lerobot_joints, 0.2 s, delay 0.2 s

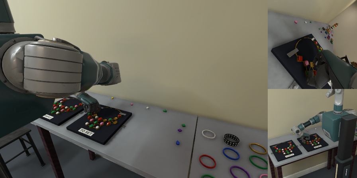R joints 72 -14 -107 70 74 -115 162, 406 124 29, -15 -10 -98, 23 -97 7, 15, tips 18 26 105, 17 68 107, 6 43 74, -10 40 66, -22 40 58. Torso joints 721. Base. Camera -107 -435 491, 82 43 -39, 45 -89 -3
{"j1.pos": 71.8, "j2.pos": -14.2, "j3.pos": -106.6, "j4.pos": 69.8, "j5.pos": 74.5, "j6.pos": -114.8, "j7.pos": 162.2, "grip.pos": 15, "thumb_x.pos": 17.6, "thumb_y.pos": 25.9, "thumb_z.pos": 105.3, "index_x.pos": 17.3, "index_y.pos": 68.1, "index_z.pos": 107.3, "middle_x.pos": 6.5, "middle_y.pos": 43.2, "middle_z.pos": 74.1, "ring_x.pos": -9.7, "ring_y.pos": 40.3, "ring_z.pos": 65.5, "little_x.pos": -21.9, "little_y.pos": 39.8, "little_z.pos": 57.7, "t1.pos": 721.3, "forward.pos": 0.0, "left.pos": 0.0, "turn_left.pos": 0.0}

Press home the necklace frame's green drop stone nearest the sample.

{"j1.pos": 69.4, "j2.pos": -14.2, "j3.pos": -106.1, "j4.pos": 68.0, "j5.pos": 71.6, "j6.pos": -114.8, "j7.pos": 160.8, "grip.pos": 15, "thumb_x.pos": 17.7, "thumb_y.pos": 25.4, "thumb_z.pos": 106.2, "index_x.pos": 17.4, "index_y.pos": 68.2, "index_z.pos": 107.3, "middle_x.pos": 6.5, "middle_y.pos": 43.2, "middle_z.pos": 74.3, "ring_x.pos": -9.8, "ring_y.pos": 40.3, "ring_z.pos": 65.9, "little_x.pos": -21.8, "little_y.pos": 39.6, "little_z.pos": 59.1, "t1.pos": 720.7, "forward.pos": 0.0, "left.pos": 0.1, "turn_left.pos": 0.0}
